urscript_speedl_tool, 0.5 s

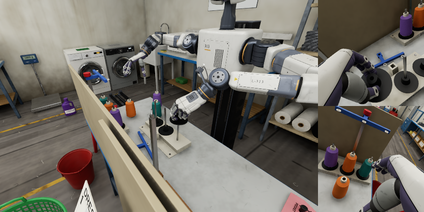R -156 298 933, -8 94 -32, -90 -21 -38, 96, tips 15 -12 123, 21 106 124, 4 106 125, -13 107 122, -28 104 102. L 72 374 572, -21 94 28, 92 9 38, 21, tips 15 -29 124, 24 -65 125, 6 -65 125, -10 -43 56, -22 -41 51. Camera 535, -2 49 87, 100 4 0

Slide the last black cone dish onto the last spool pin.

speedl(in_tool([0.000, 0.000, 0.000, 0.00, 0.00, 0.00]), a=5) # right
rq_move(0) # right
set_thumb([0.000, 0.000, 0.000]) # right
set_index([0.000, 0.000, 0.000]) # right
set_middle([0.000, 0.000, 0.000]) # right
set_ring([0.000, 0.000, 0.000]) # right
set_little([0.000, 0.000, 0.000]) # right
speedl(in_tool([-0.046, 0.010, 0.138, 0.00, 0.00, 0.00]), a=5) # left
rq_move(239) # left
set_thumb([0.000, 0.000, 0.000]) # left
set_index([0.000, 0.000, 0.000]) # left
set_middle([0.000, 0.000, 0.000]) # left
set_ring([0.000, 0.000, 0.000]) # left
set_little([0.000, 0.000, 0.000]) # left
